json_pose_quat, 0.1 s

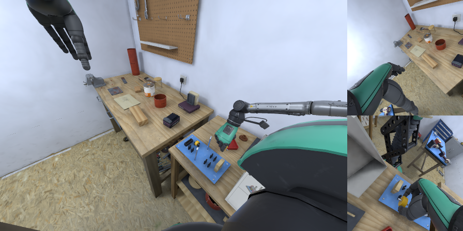R 258 -452 128, 0 -18 -98, -17 97 -17, 15, tips 15 26 124, 15 66 125, 7 45 62, -10 43 56, -22 41 51. L 497 -7 544, 0 0 -100, -100 0 0, 96, tips 15 12 123, 21 -106 124, 4 -106 125, -13 -107 122, -28 -104 102. Base. Head -30 38. Camera 79 -43 624, 67 -39 -62, -50 -87 1
{"right": {"position": [0.258, -0.452, 0.128], "rotation": [0.008, 0.087, -0.992, 0.088], "gripper": 0.015, "thumb": [0.015, 0.026, 0.124], "index": [0.015, 0.066, 0.125], "middle": [0.007, 0.045, 0.062], "ring": [-0.010, 0.043, 0.056], "little": [-0.022, 0.041, 0.051]}, "left": {"position": [0.497, -0.007, 0.544], "rotation": [0.000, -0.707, 0.707, 0.001], "gripper": 0.096, "thumb": [0.015, 0.012, 0.123], "index": [0.021, -0.106, 0.124], "middle": [0.004, -0.106, 0.125], "ring": [-0.013, -0.107, 0.122], "little": [-0.028, -0.104, 0.102]}, "base": [0.000, 0.000, 0.000], "head": [-0.524, 0.665]}

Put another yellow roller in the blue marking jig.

{"right": {"position": [0.299, -0.418, 0.142], "rotation": [0.012, 0.087, -0.993, 0.081], "gripper": 0.000, "thumb": [0.016, 0.041, 0.120], "index": [0.017, 0.051, 0.121], "ring": [-0.010, 0.044, 0.055], "little": [-0.021, 0.041, 0.052]}, "head": [-0.525, 0.666]}
